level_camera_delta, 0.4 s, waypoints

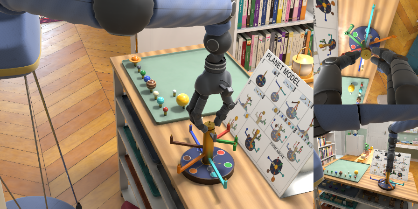R 152 876 1292, -4 100 -2, -91 -4 -41, 30, tips 0 -27 176, 15 25 178, -15 25 178. Base. Camera 1047, 0 53 85, 100 1 0

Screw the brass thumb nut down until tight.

R500500499500500500492t500504501i500495500m500496501 B500500500
